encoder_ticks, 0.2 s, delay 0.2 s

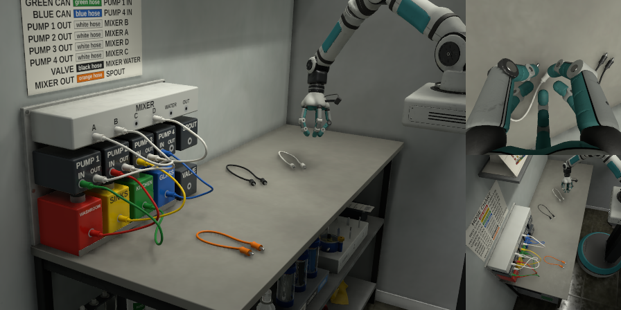R joints 29 55 85 16 56 -61, 559 -208 144, -12 32 -94, 93 37 1, 33, tips 0 -25 147, 23 -7 146, 14 20 147, -15 20 146, -23 -7 146. Torso joints 878. Base. Camera -110 1666 641, 45 -84 -29, -88 -48 3
2375,2672,3019,2229,2686,1351,33,0,-25,147,23,-7,146,14,20,147,-15,20,146,-23,-7,146,878,0,0,2048

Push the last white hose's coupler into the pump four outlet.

2363,2795,2917,2239,2660,1352,33,0,-25,147,23,-7,146,14,20,147,-15,20,146,-24,-7,146,878,0,0,2048
